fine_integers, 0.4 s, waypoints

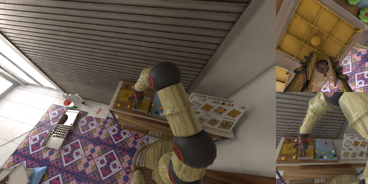R 465 266 65, -5 6 -100, -88 -48 1, 29. Base. Camera 35 184 944, 56 9 -83, 15 -99 -1
46499,26641,6511,-26773,15868,1075,2899,0,0,0

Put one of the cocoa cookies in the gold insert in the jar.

46470,26575,5354,-26746,15844,1059,4399,14,7,-1
